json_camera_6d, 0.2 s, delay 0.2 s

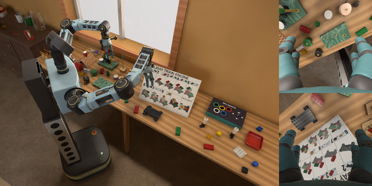R 43 -99 1327, -3 69 72, -44 -66 61, 112, tips 19 -66 131, 19 66 131, -19 66 131, -19 -66 131. L -256 -322 1504, -3 69 72, 44 66 -61, 112, tips 19 66 131, 19 -66 131, -19 -66 131, -19 66 131. Base. Camera 1163, 3 -69 -73
{"right": {"position": [0.043, -0.099, 1.327], "rotation": [-0.899, 0.301, -0.319, -0.438, -0.658, 0.612], "gripper": 0.112, "thumb": [0.019, -0.066, 0.131], "index": [0.019, 0.066, 0.131], "middle": [-0.019, 0.066, 0.131], "ring": [-0.019, -0.066, 0.131]}, "left": {"position": [-0.256, -0.322, 1.504], "rotation": [0.898, -0.301, 0.320, 0.438, 0.659, -0.611], "gripper": 0.112, "thumb": [0.019, 0.066, 0.131], "index": [0.019, -0.066, 0.131], "middle": [-0.019, -0.066, 0.131], "ring": [-0.019, 0.066, 0.131]}, "base": [0.000, 0.000, 0.000]}

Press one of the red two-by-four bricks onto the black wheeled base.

{"right": {"position": [0.042, -0.069, 1.359], "rotation": [-0.899, 0.301, -0.318, -0.437, -0.659, 0.612], "gripper": 0.112, "thumb": [0.019, -0.066, 0.131], "index": [0.019, 0.066, 0.131], "middle": [-0.019, 0.066, 0.131], "ring": [-0.019, -0.066, 0.131]}, "left": {"position": [-0.257, -0.292, 1.536], "rotation": [0.898, -0.302, 0.319, 0.438, 0.659, -0.611], "gripper": 0.112, "thumb": [0.019, 0.066, 0.131], "index": [0.019, -0.066, 0.131], "middle": [-0.019, -0.066, 0.131], "ring": [-0.019, 0.066, 0.131]}, "base": [0.000, 0.000, 0.000]}
